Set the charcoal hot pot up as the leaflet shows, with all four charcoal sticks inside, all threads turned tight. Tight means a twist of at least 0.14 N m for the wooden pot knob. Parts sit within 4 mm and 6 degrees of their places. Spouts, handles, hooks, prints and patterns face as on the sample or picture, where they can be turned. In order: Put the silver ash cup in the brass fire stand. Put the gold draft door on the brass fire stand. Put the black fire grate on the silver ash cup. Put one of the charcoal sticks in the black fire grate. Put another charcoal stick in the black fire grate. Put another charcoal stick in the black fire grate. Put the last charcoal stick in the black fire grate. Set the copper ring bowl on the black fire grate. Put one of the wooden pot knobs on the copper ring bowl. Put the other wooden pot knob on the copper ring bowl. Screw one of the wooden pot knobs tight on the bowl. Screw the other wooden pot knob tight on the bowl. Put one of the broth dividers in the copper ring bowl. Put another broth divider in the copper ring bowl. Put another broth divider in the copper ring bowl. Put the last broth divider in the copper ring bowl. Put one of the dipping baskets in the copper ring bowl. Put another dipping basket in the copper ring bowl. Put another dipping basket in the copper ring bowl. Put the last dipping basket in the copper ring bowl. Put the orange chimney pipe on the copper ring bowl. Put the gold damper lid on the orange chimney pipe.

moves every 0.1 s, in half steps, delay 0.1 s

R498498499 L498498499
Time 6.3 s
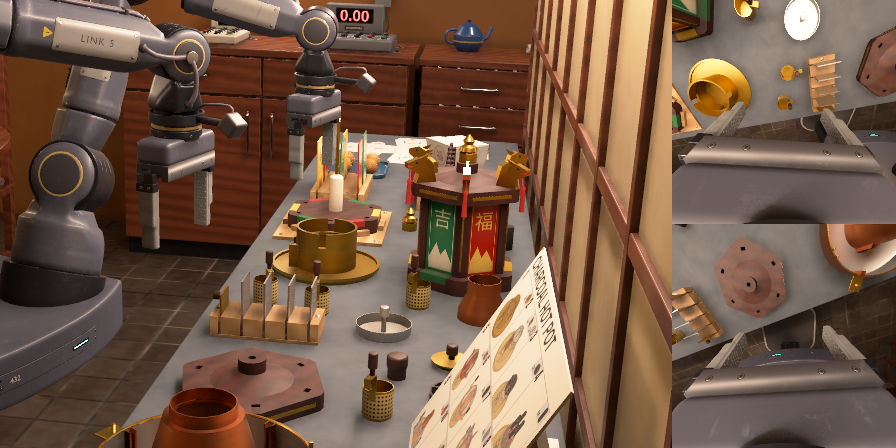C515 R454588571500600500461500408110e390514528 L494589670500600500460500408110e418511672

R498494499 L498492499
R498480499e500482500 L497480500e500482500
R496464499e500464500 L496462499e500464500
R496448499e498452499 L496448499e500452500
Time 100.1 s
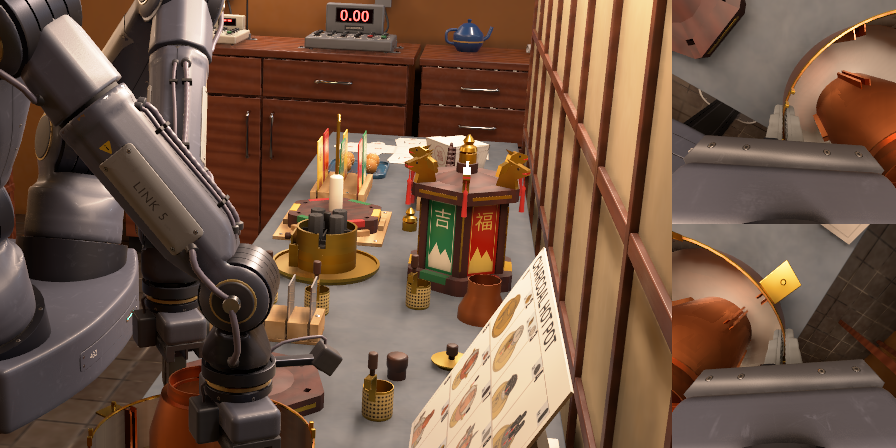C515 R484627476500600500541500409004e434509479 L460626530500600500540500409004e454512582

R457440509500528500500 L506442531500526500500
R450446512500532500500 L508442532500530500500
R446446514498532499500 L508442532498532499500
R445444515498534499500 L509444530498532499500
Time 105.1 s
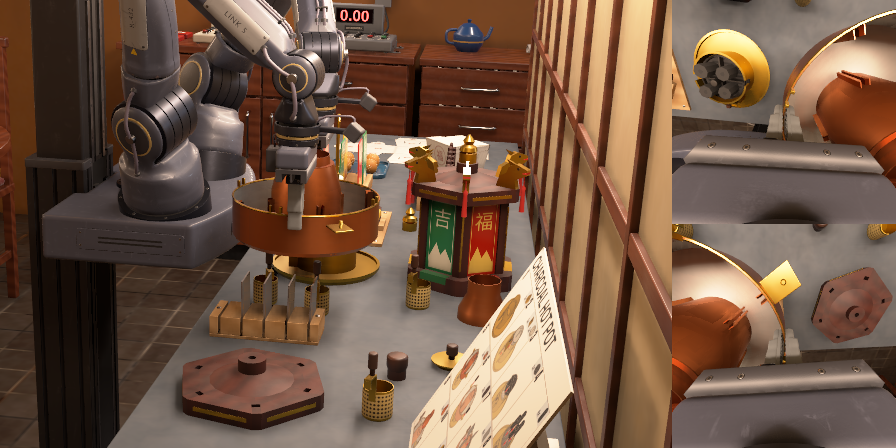C515 R489602631500600501491501400004e431492641 L495601690500600501491501400004e483500755

R494496523500504500500 L504492524500504500500
R490496545500510500500 L512492543500510500500
R487494571498516499500 L519492566498516499500
R484492584497520500500 L523492577497520500500
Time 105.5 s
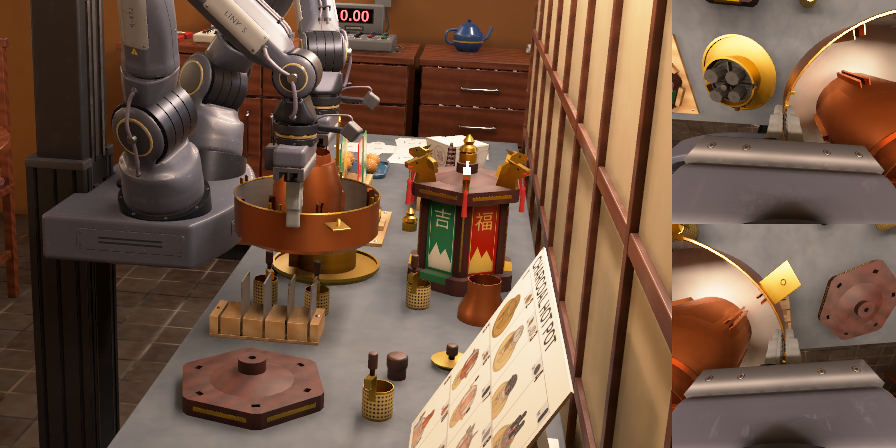C515 R488602637500600501486501401004e430491641 L497601696500600501486501401004e483500758

R481492595497522500500 L527492585497522500500
R483494599498522499500 L529492586497522500500
R484494602498522499500 L529492586497522500500
R484496602500522500500 L529492586499522502500
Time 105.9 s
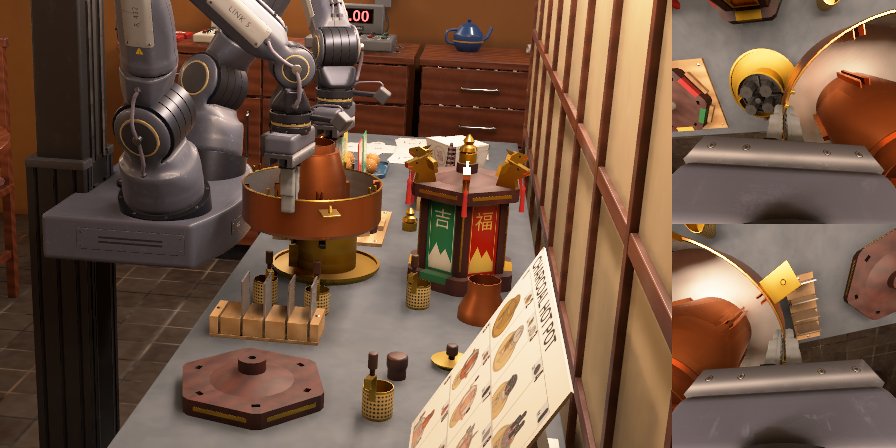C515 R485602657501600500471500404004e428491642 L502601713501600500470500404004e482497772

R485496606500524500500 L532494586499524502500
R487494607500524500500 L533496584499522502500
R490496607500522500500 L534496583497522500500
R491498605500522500500 L532496582499522502500
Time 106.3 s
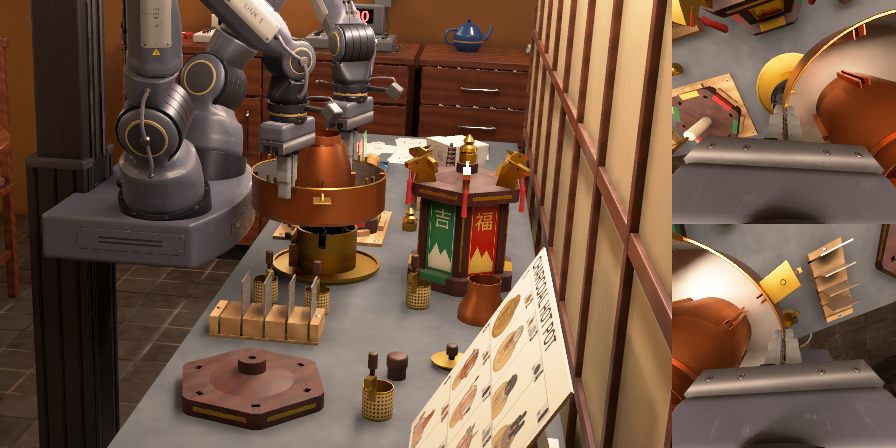C515 R483602678500600500455500411004e434491643 L510601730501600500455500411004e479497784

R493500599500522500500 L532498576499522502500
R493500593500520500500 L530498569499520502500
R493498573500516500500 L522496553499516502500
R494498553500512500500 L516494538499512502500
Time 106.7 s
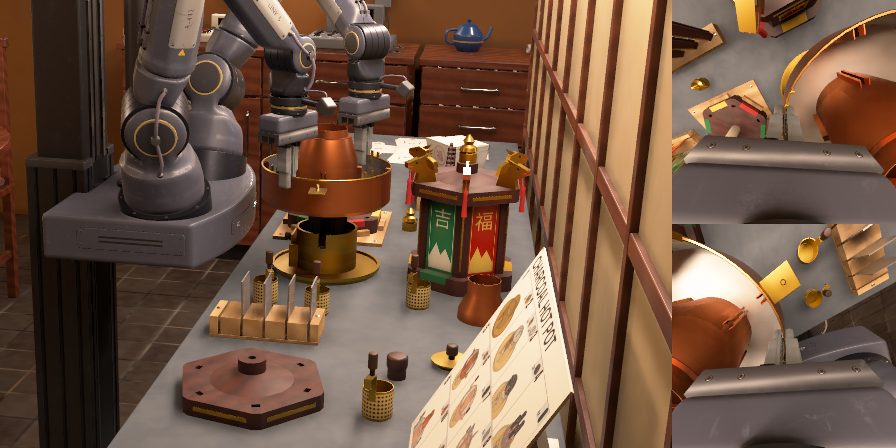C515 R482603698500600500442500419004e448492648 L516602746500600500442500419004e475497793

R495496526 L506494518
R495496509 L501494506
hold
hold
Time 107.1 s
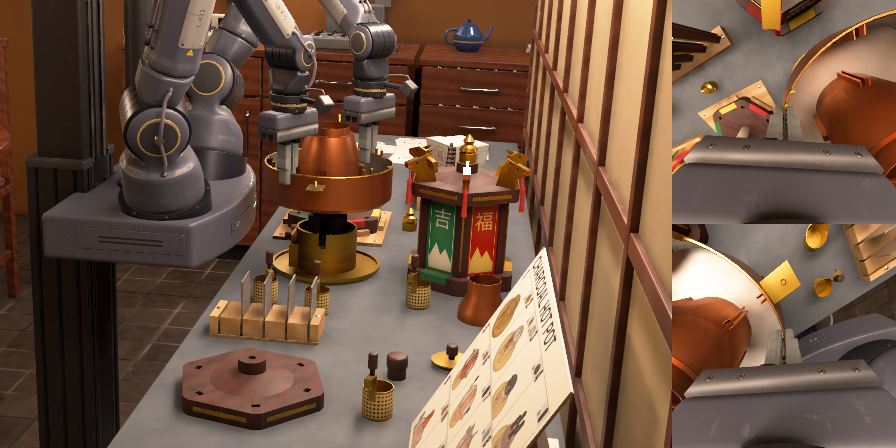C515 R482603703500600500439500421004e453492652 L518602749500600500439500421004e474497795

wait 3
R499500494498498499500 L497496498497498500500
R501504493 L497502498
R499510494497498500500 L497510498497498500500
R500518497 L497516500
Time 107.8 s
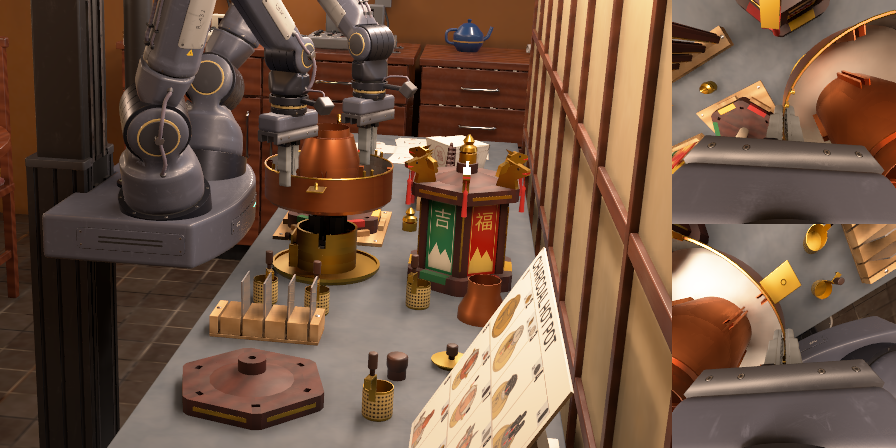C515 R482603702501600500440501420004e453492652 L518603749501600499439500420004e475497795

R498524499 L497522500e522512502
R497528500 L497524500e524516501
R497524500 L497522500
R497520498 L497516498
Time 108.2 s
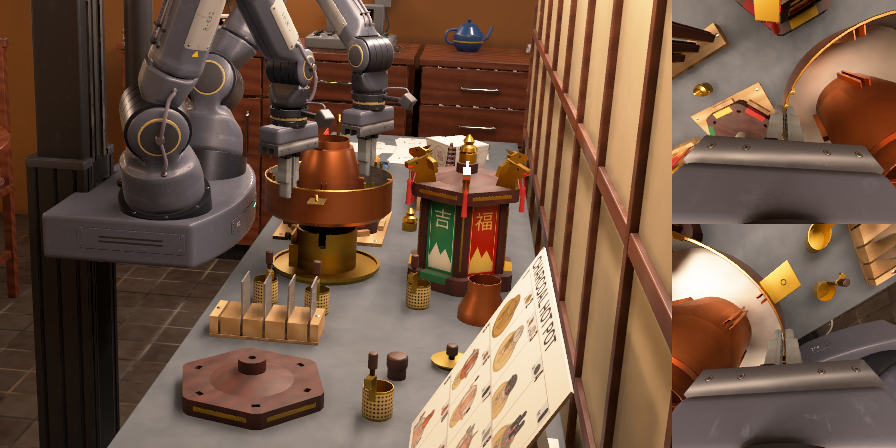C515 R482610702501600500440500420004e458493654 L518609749501600499440500420004e479499795

R497512498 L497510498
R497506498 L498504499
R497502500 L497498500
hold
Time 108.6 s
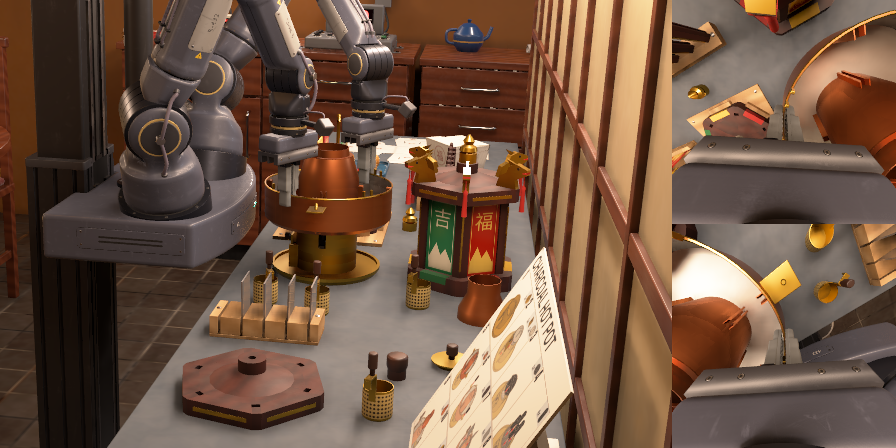C515 R482613702501600499440500420004e461494656 L518612749501600499440500420004e481500794

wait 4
L497494498
L495494496
hold
hold
hold
R499498502 L498496499
R500502503 L497500500
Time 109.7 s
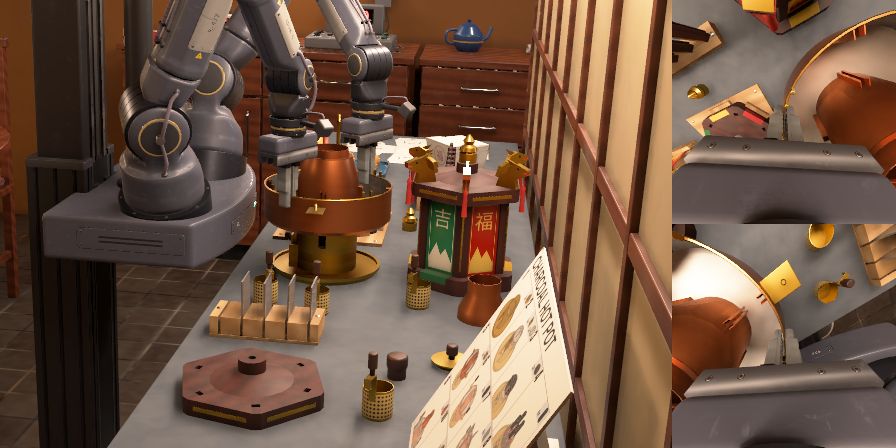C515 R482613702501600499440500420004e461494656 L518613749501600499440500420004e481500794

R500506503 L497504500
R499506502 L497506500
R499506502 L497504498
R499506502 L497504498
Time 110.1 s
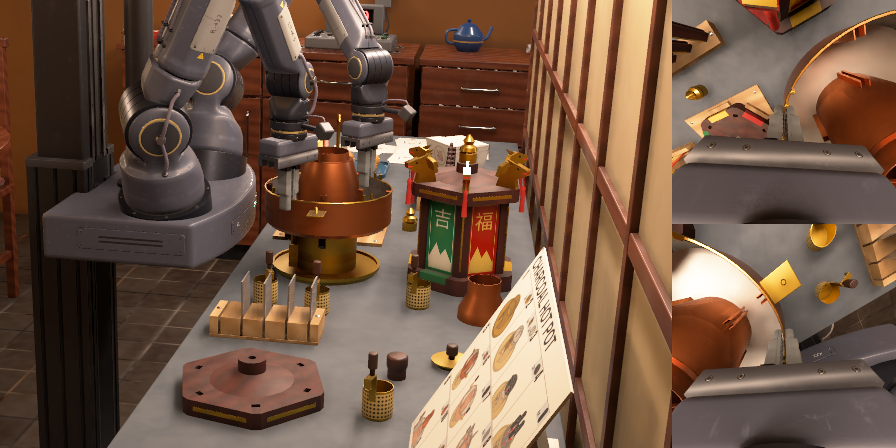C515 R482614702501600499440500420004e463495658 L518614749501600499440500420004e483501794

R497506500 L497504498
R497506500 L497504498
R498504499 L497502498
L497500498497500500500
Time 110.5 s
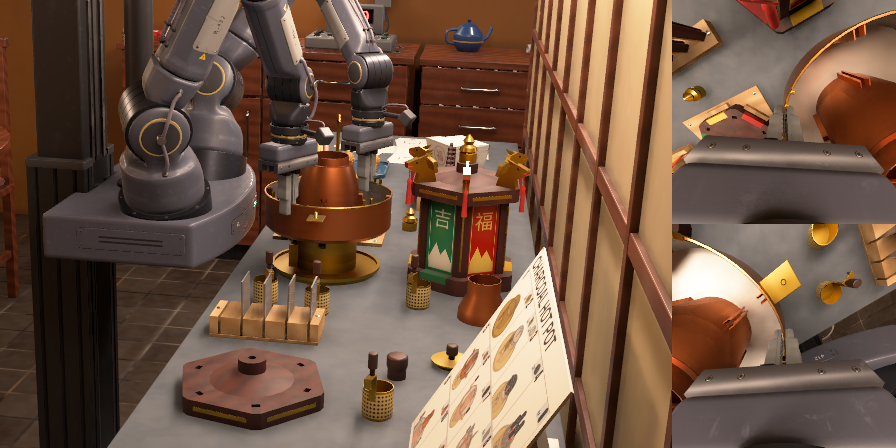C515 R482617702500600499440500420004e465495659 L518616749501600499440500420004e484502793

hold
hold
R498496499500500500500 L498492499499500502500
hold
hold
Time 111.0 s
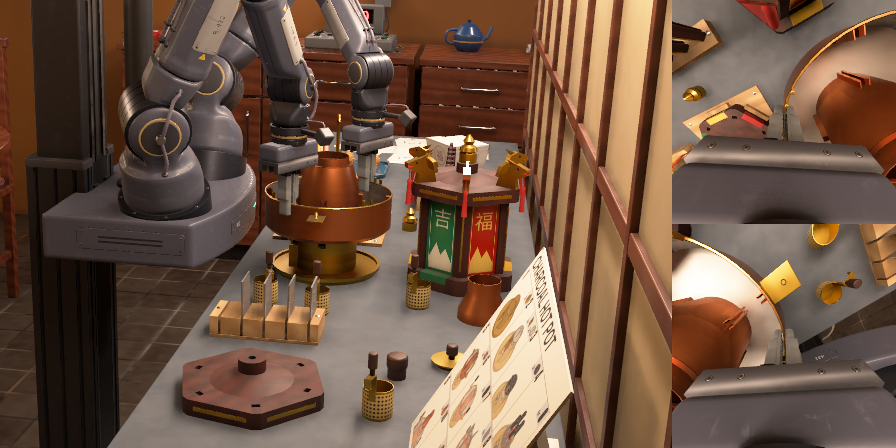C515 R482617702500600500440500420004e465495659 L518616749500600499440500420004e484502793

hold
R497500500500500500532 L497500500500500500540
L497500500500500500540
L498500499500500500540
L498498499500500500540
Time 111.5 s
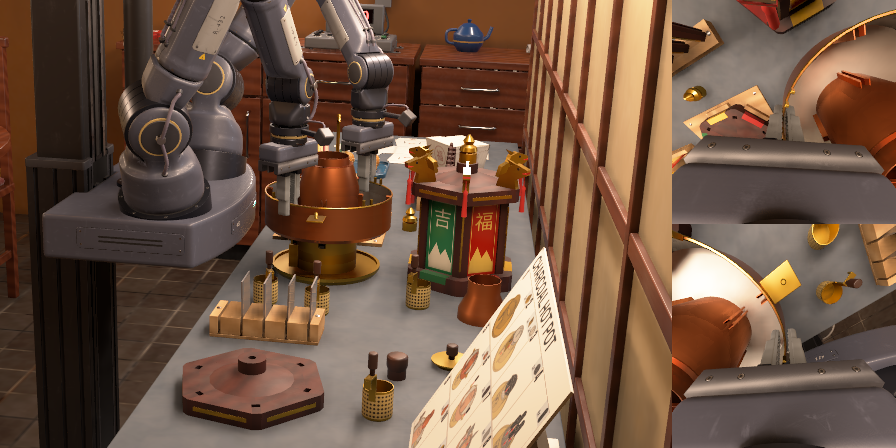C515 R482617702500600500440500420018e465495659 L518616749501600500440500420012e484502793

L497500500500500500534
hold
hold
R498498499
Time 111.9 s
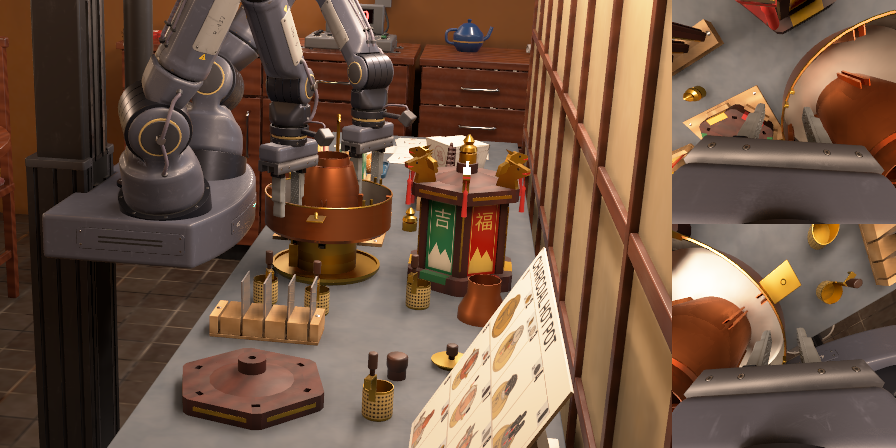C515 R482617702500600500440500420036e465495659 L518617749501600499440500420054e484502793

R498496499 L498496499
R497480500498500499500 L497482498498500499500
R497458500 L497462498
R498436493 L499442502498498499500
R496426482 L506432505500494500500
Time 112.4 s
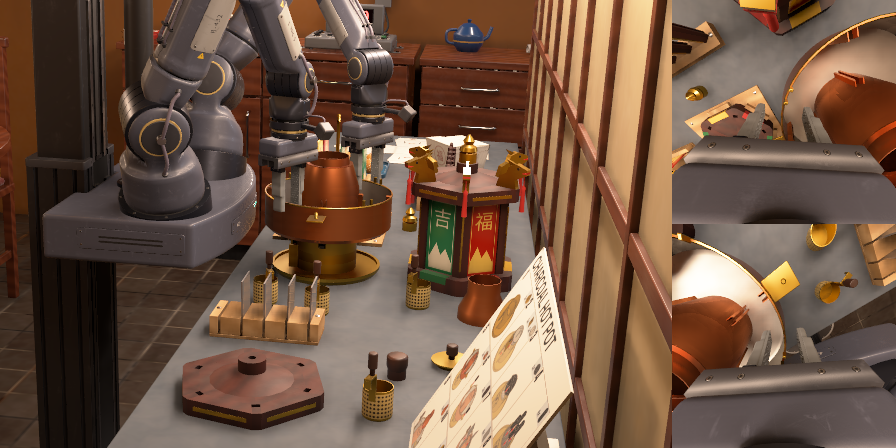C515 R482613702501600499440500420036e461494657 L518613749501600499440500420054e482501794

R496436456 L526442515498482499500
R496456431 L546464526498472499500
R497470404 L570486540498458496500
R496474382 L588494549498448493500
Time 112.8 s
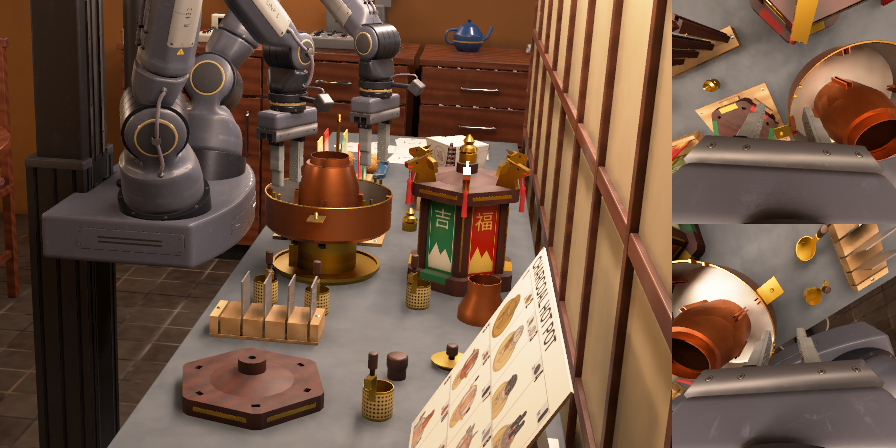C515 R482601696501600499440500420036e445491647 L521603751502600498447499415054e475498796

R493474370 L599498558499440492500
R492474364 L607498564499434492500
R493474367 L610498567499432492500
R496474367 L612498568500432490500
